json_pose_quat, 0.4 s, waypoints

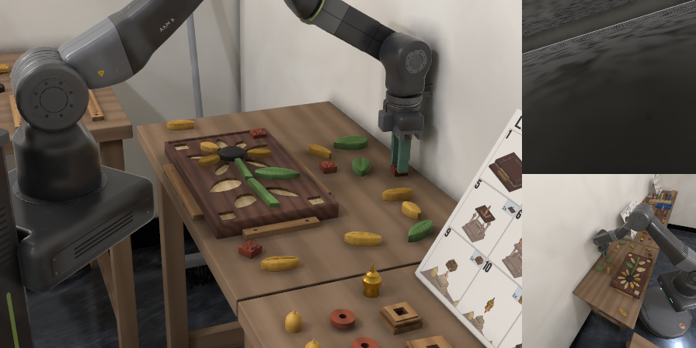R 533 -466 24, 2 -2 -100, -77 -64 0, 27. Camera -822 -928 679, 78 45 -44, 50 -86 0
{"arm": {"position": [0.533, -0.466, 0.024], "rotation": [0.005, 0.905, -0.425, 0.011], "gripper": 0.027}}

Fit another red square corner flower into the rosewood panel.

{"arm": {"position": [0.524, -0.464, 0.071], "rotation": [0.004, 0.908, -0.419, 0.011], "gripper": 0.021}}
